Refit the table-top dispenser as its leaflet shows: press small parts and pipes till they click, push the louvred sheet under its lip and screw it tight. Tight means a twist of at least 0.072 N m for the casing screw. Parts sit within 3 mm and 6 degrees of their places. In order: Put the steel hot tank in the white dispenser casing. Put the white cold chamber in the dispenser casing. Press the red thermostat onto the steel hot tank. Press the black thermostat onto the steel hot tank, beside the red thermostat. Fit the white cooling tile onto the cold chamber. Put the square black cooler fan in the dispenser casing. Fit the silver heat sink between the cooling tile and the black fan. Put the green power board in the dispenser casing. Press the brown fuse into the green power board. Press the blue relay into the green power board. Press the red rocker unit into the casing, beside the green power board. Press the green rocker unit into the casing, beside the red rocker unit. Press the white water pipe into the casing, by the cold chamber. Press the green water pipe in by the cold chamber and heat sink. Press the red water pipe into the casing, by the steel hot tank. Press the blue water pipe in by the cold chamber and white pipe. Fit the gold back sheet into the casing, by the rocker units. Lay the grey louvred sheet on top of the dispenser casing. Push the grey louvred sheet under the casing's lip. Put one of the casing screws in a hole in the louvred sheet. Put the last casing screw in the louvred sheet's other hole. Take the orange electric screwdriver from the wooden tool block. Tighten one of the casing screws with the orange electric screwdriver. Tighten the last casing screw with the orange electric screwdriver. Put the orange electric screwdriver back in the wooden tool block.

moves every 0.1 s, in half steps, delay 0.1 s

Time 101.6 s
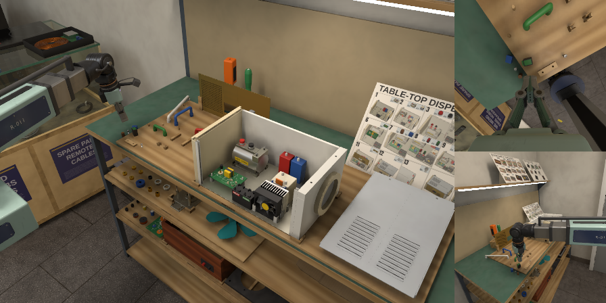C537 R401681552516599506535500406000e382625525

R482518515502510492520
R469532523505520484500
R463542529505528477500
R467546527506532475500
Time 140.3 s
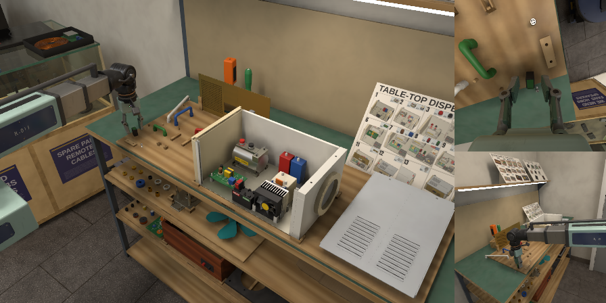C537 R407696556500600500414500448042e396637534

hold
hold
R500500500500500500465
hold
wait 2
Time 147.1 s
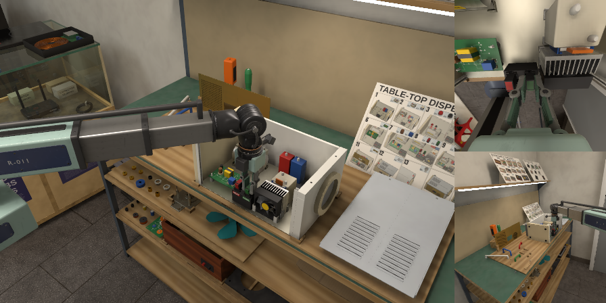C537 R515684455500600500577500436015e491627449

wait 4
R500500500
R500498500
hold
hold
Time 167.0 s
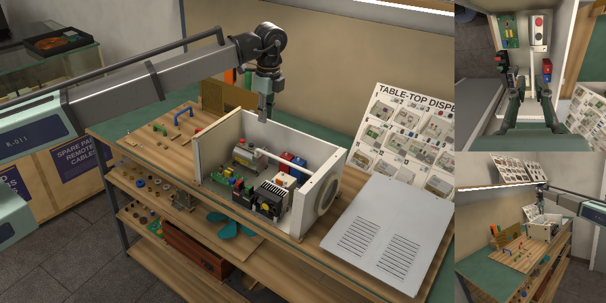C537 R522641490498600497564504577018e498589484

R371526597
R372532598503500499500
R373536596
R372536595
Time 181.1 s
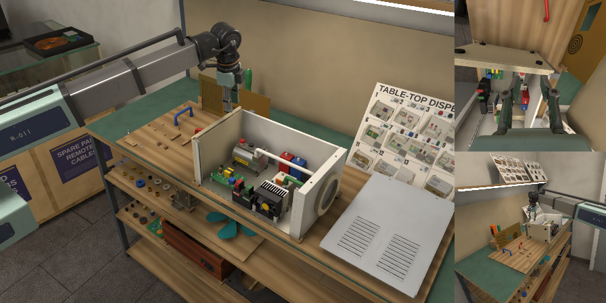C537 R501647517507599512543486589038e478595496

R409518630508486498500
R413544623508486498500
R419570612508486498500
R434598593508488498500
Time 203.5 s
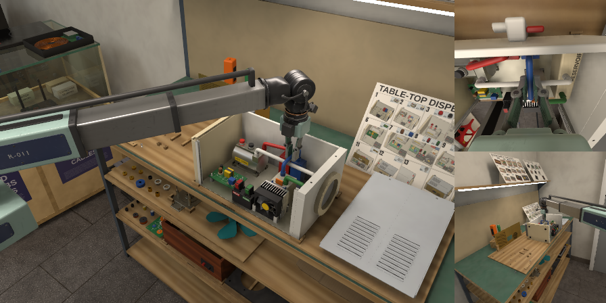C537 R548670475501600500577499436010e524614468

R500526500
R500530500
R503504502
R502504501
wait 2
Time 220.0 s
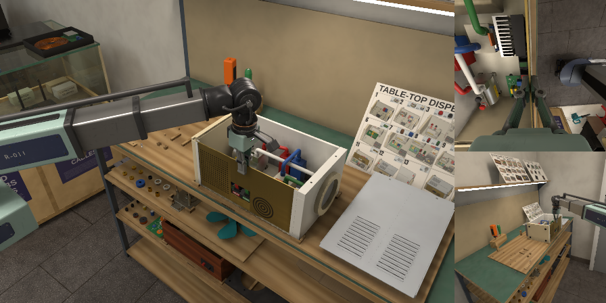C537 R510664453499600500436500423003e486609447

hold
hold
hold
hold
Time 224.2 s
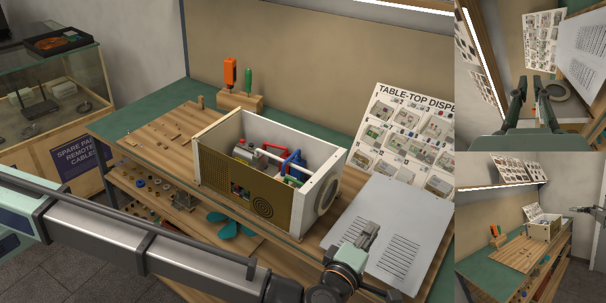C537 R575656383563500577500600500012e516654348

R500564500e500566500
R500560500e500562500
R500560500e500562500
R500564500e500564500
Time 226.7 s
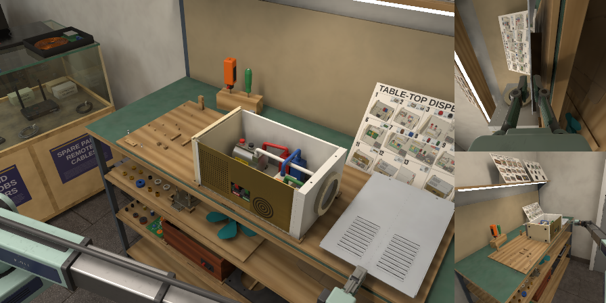C537 R579696388564500577500600500012e519695352

R528502531
R519500523
R511500513
hold
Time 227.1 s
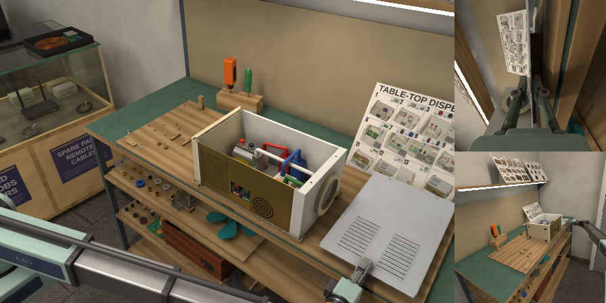C537 R584697394564500577500600500012e524695358

hold
R500500500500500500488
hold
hold
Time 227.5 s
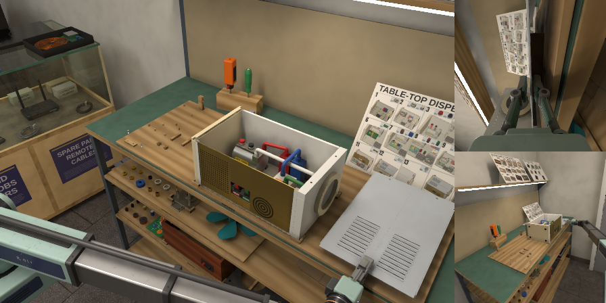C537 R585697394564500577500600500003e524695358

R500500500
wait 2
R500490500
R500480500
R500462500
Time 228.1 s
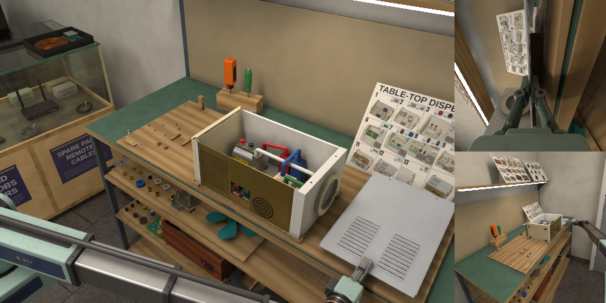C537 R585697394564500577500600500002e524695358

R500448500
R498426499
R497412501
R498392499
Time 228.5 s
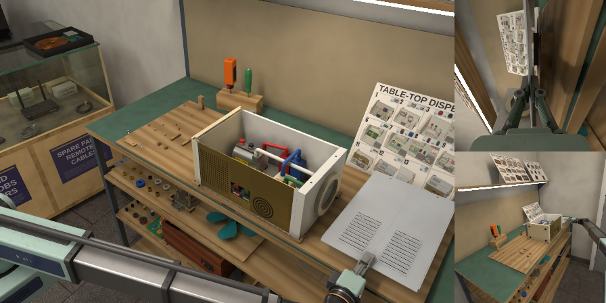C537 R585688394564502577499600498002e524684358

R499378502506500494500
R499362502
R495354504
R488350516
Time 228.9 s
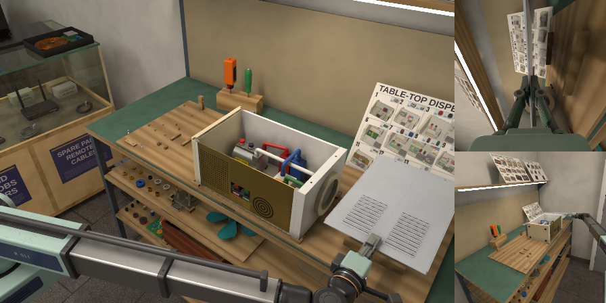C537 R585669395564502577499600498002e524666358

R478352529505504496500
R463368550505514496500
R448386566505524496500
R434414584504534498500
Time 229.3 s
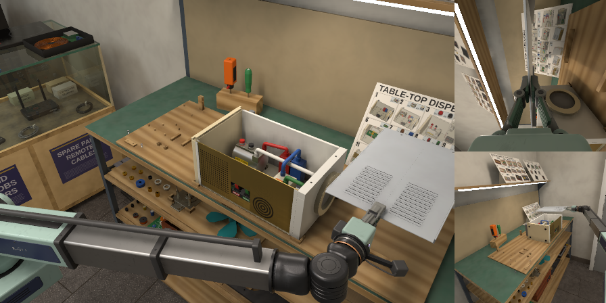C537 R582648398566502575499600498002e521651362

R426438593504538498500
R424460597504542498500
R425476595502542497500
R430486591501542498500
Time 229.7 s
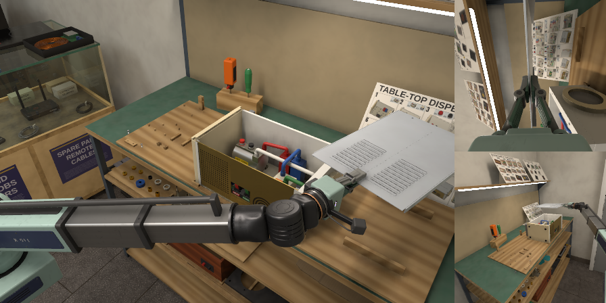C537 R571637412581503558497600499002e501640384

R434490584501540498500
R441490577501538498500
R447492568502534497500
R455492559502528497500
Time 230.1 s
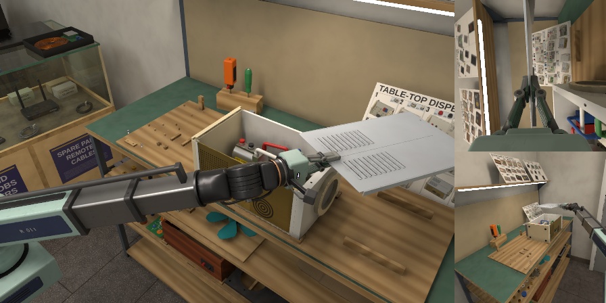C537 R560635426593505535495600498002e483639407

R459490552502524497500
R463490545502520497500
R467492543502520497500
R470492541503518495500
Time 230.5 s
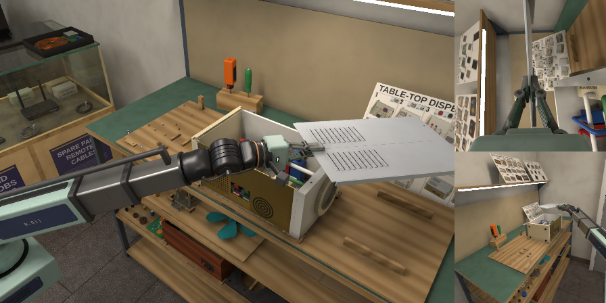C537 R553635435598507517493600499002e472637426

R470494541500518496500
R469494542500518496500
R467494543500520496500
R464494548502524497500
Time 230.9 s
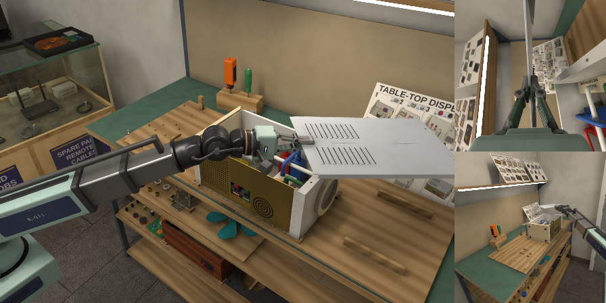C537 R549634441600508506492600500002e468637434

R458494554502528497500
R451492561501534498500
R443490570499538497500
R437490576499540497500
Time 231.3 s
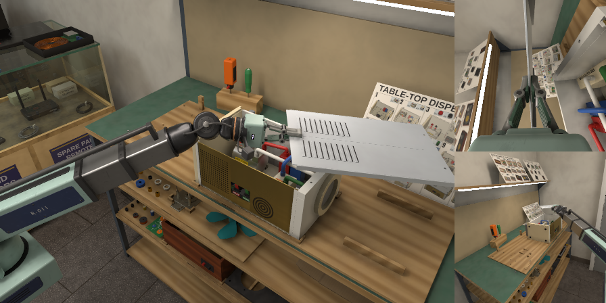C537 R542634449599509489491600502002e463636449

R433490583499542497500
R428490587501542498500
R425490592501542498500
R422494597499542497500
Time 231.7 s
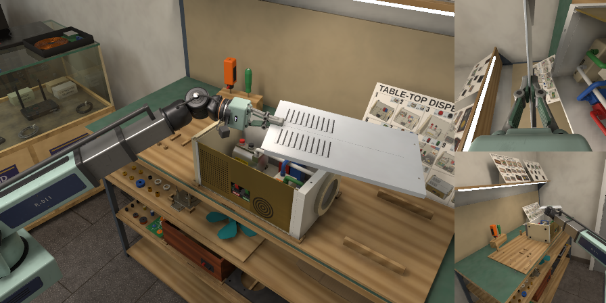C537 R530632464591511461490599505002e456633479

R418500600499540497500
R421510599499534497500
R426520591499526497500
R439532577499516497500
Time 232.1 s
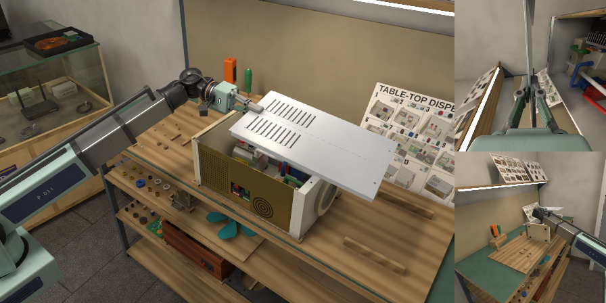C537 R519632478581512443491599508002e453633497

R451542561
R467546543
R480546525
R491538511
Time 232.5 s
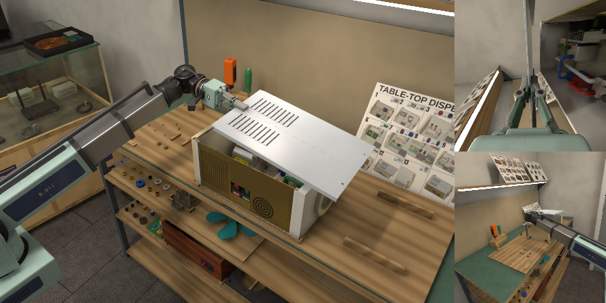C537 R510640490577513437491599510002e447639510

R496528502
R499516502
hold
R500500500495500497500
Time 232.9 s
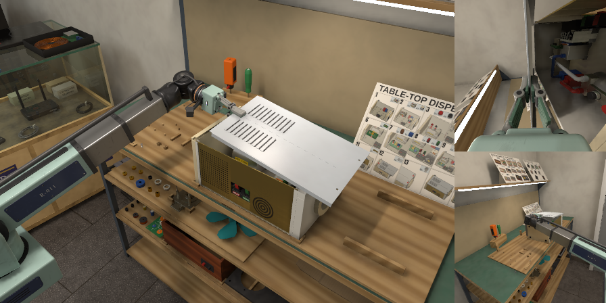C537 R509644491577513437491599510002e447643511

R500498500493500496500
hold
R498498499494500494500
hold
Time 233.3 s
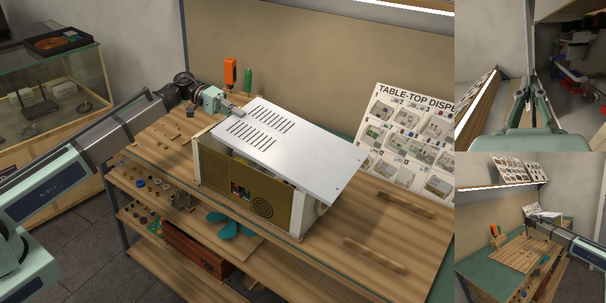C537 R509644491577512437491599508002e447643511

R498498499496500495500
hold
hold
R500498500496502495500
R500498500496504495500
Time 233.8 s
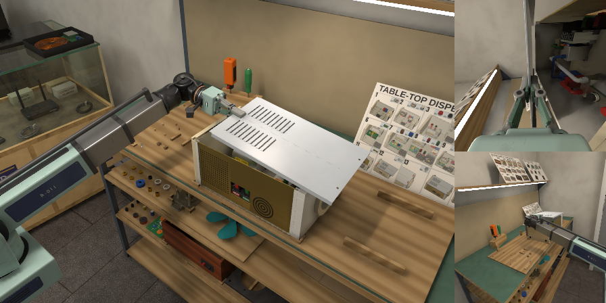C537 R509644491577512437491599508002e447644511

R500498500496506495500
R502496501498506496500
hold
R500498500499504495500
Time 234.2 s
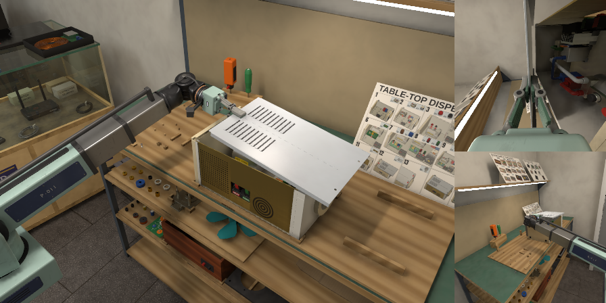C537 R509644491575512434492599508002e448643512

R498502499
R498504499500502493500
R500506500501502491500
R500506500502500492500
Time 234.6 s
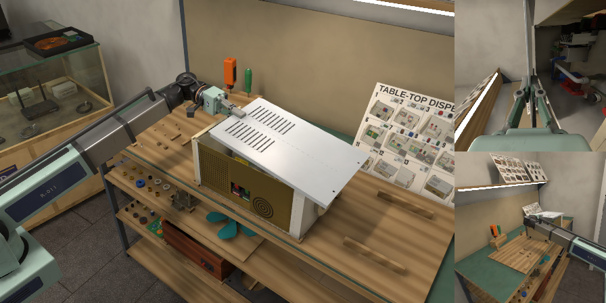C537 R509645491574511433493599509002e448644513

R500504500500498493500
R499500502498496496500
R500498500496496495500
R500498500495496497500
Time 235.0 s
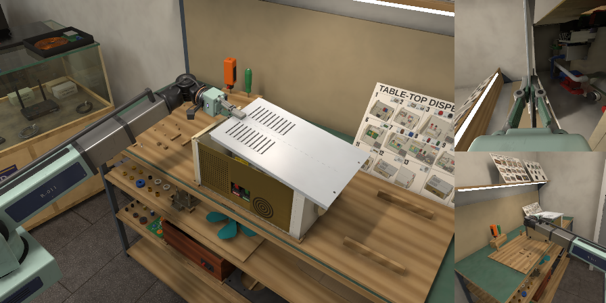C537 R509646491575512434494599511002e448645512

R502502501494496499500
R502504501493496500500
R501506503491496499500
R500508500491496499500
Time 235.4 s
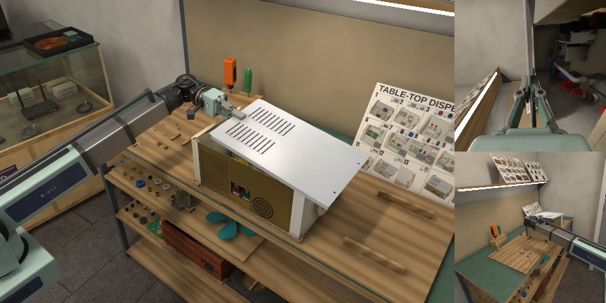C537 R509647491575511434492599509002e448645512

R500508500
R500512500502498504510
R500512500509500508500
R499516502515500514508
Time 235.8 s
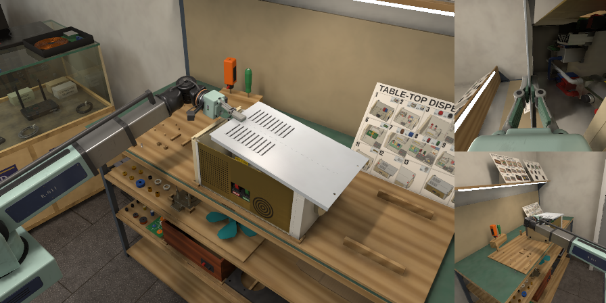C537 R509648491575514435489599509012e448646512

R498520499518500520500
R498524499520498524503
R498526499524498526500
R500526500524500526510
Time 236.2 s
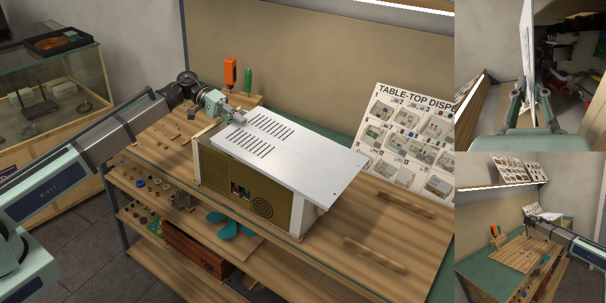C537 R509652491573527437479596518014e449643512

R501528498524500526500
R503526499522500525505
R501524498520500524500
R501520498520500521503
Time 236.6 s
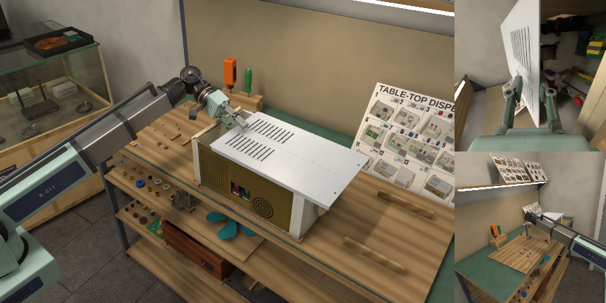C537 R509656491567545442466589530030e452638509

R501520498517500518500
R501516498513500513500
R501510498506500509500
hold
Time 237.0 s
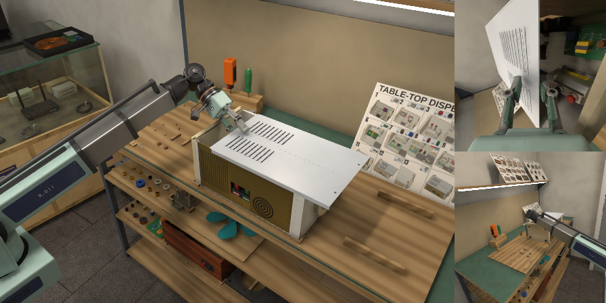C537 R509659490562557446457582538033e455634506

hold
hold
R489490510
R480480518
R469470528
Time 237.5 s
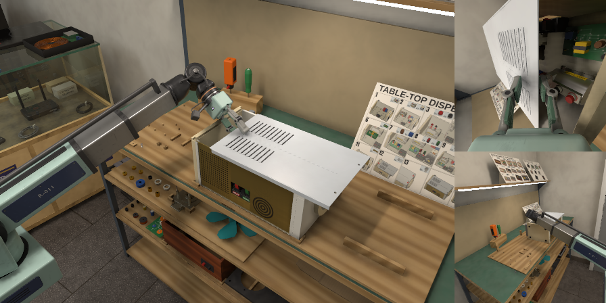C537 R509659491562558446457582538033e454633507

R467466531
R470458526
R480450518
R500438504
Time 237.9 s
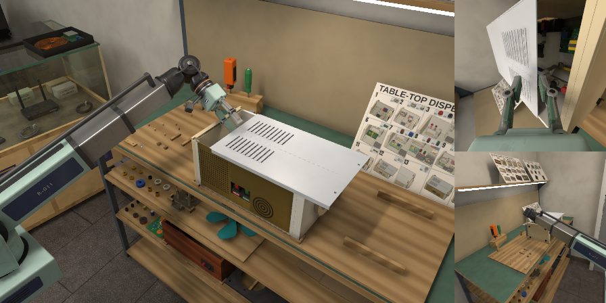C537 R504653496562558446457582538033e450627511

R525430490503500502500
R566442468506500506500
R601462449510500511467
R629482436514500516500
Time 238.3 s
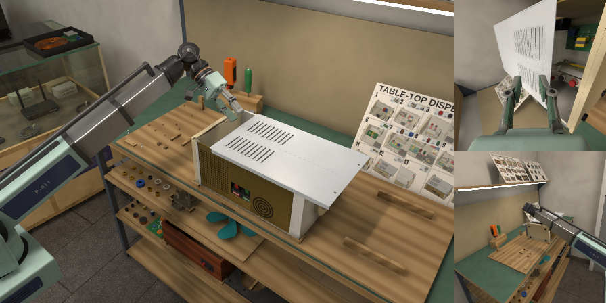C537 R507644495561559447456581539033e454619510

R642494430516498519500
R645498427520498521500
R645500427520498524500
R646500425520498524500
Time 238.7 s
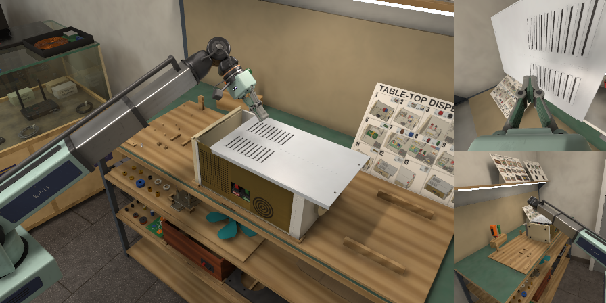C537 R531642482554571454447571546000e484610496

R645500427522498525500
R645500427523498524500
R645500427523498524500
R646500426521498522500
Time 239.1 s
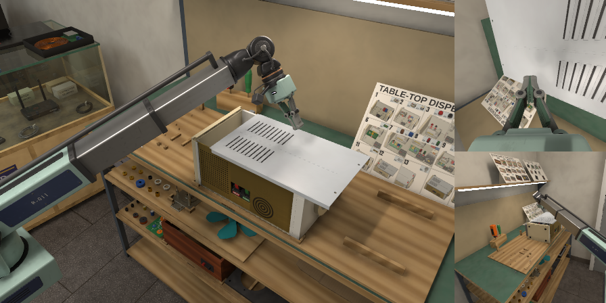C537 R555642471543582464437557553000e512603481

R646502425521496522500
R648500427518498520500
R645504427517498518500
R635518433513498513500
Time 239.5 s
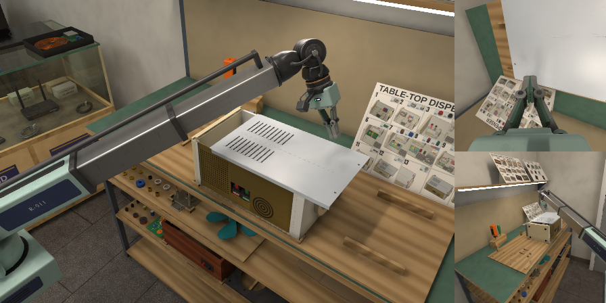C537 R579642459533591474430542558000e541599466

R618536441509498508500
R584558458
R552570473
R524564487500500500500
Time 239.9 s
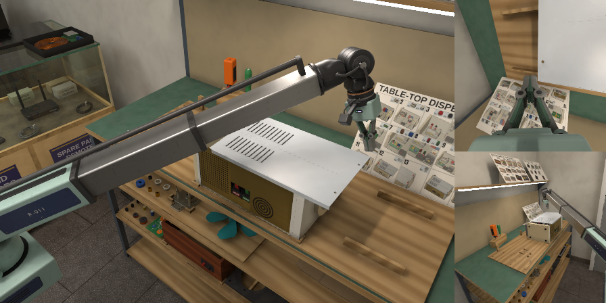C537 R597648450528594479428535560000e558604457

R508550495
R503530499
R500514500
hold
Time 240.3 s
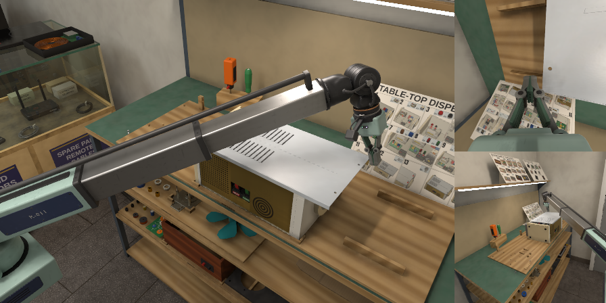C537 R599656449528594479428535560000e559610456

hold
hold
R491500506
R485500512
R475500522
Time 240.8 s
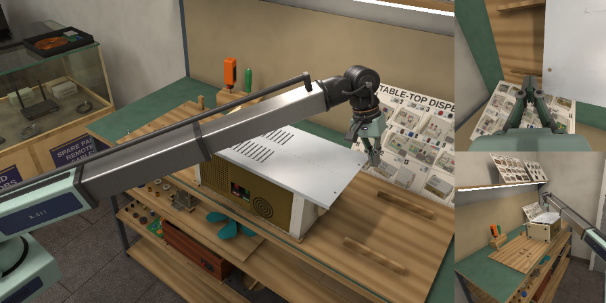C537 R598656449528594479428535560000e558610457

R470500526
R463500529
R461502533
R460504532
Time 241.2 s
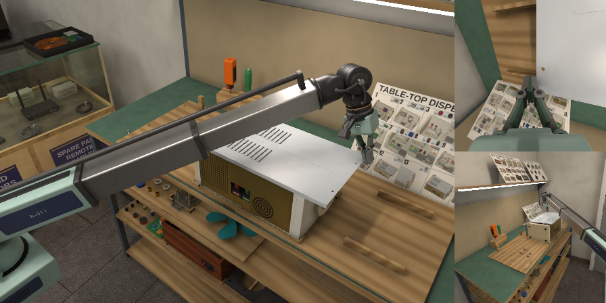C537 R593656453528593479428535559000e553610461

R462508531
R465510530
R470512526
R480512518
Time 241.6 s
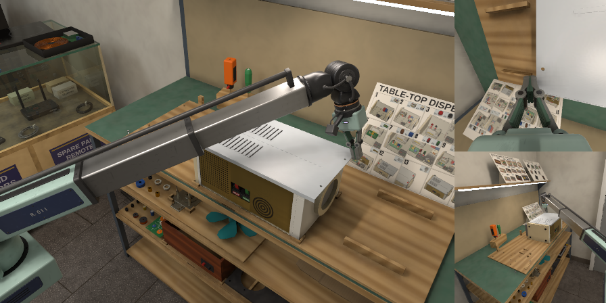C537 R588656458529593479428536559000e548611465

R489512510
hold
hold
hold
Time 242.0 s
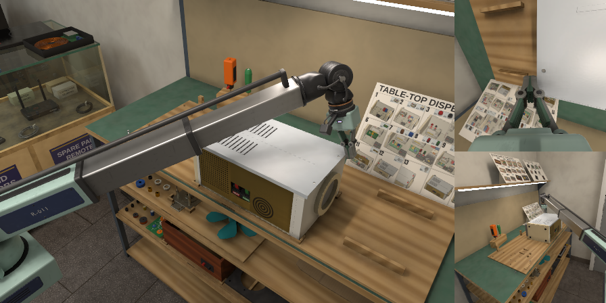C537 R586658459528594479428535560000e546612466

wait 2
R499500502
R495500504
R494500506
R491500506
R491502506
R491502506
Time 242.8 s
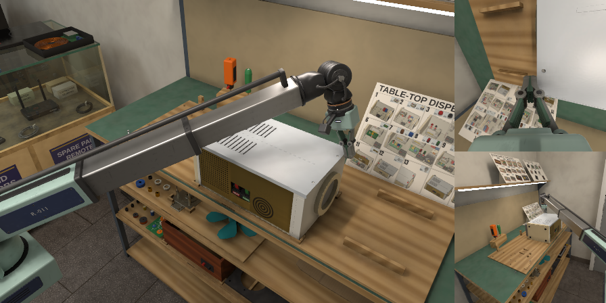C537 R585658460528594479428535560000e546612466

R493502507
R493500507
R492500509
R489500510
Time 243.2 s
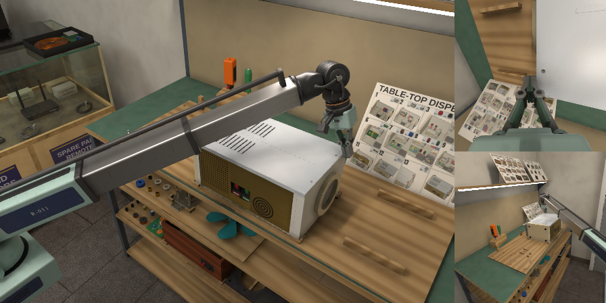C537 R584658461528593479428536560000e544612467

R499500502500500500500
hold
hold
hold
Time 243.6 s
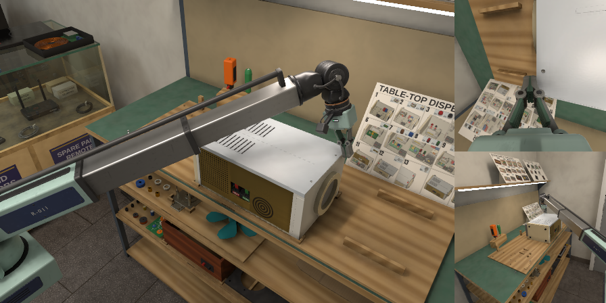C537 R584658461529593478428536559000e544612467

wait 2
R503500499
R515488491
R529478480
R528476477
hold
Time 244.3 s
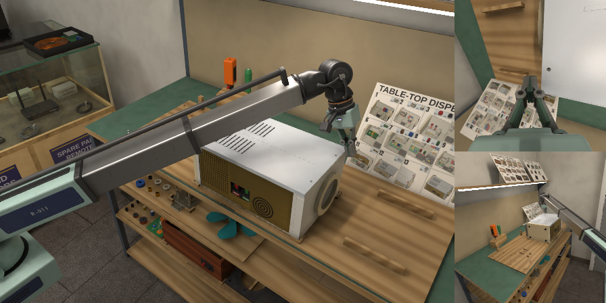C537 R587655459529593479428536559000e548610465

hold
hold
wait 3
R500496500
R500486500e502486501
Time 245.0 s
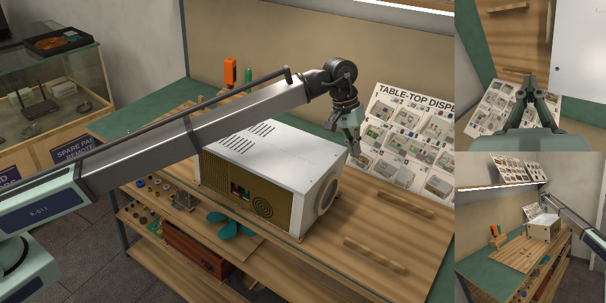C537 R588655458529593479428536560000e548609465

R500472500e500472500
R500458500e502458501
R500450500e502448501
R500438500e502438501
